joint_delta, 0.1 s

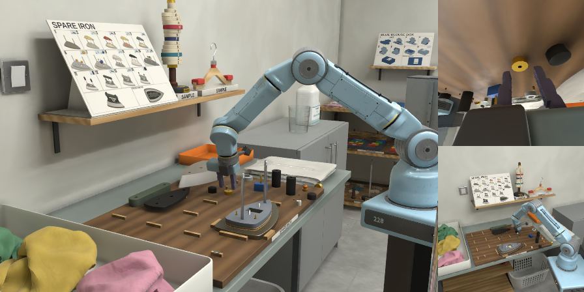R joints 47 50 -11 88 -23 57 -80, 355 -480 53, -25 -6 -97, 26 -96 -1, 35. Torso joints 526. Base. Camera 1424 517 513, -69 -69 -22, -70 71 0

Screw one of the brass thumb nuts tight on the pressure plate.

R506511505499504488498500 B500500500
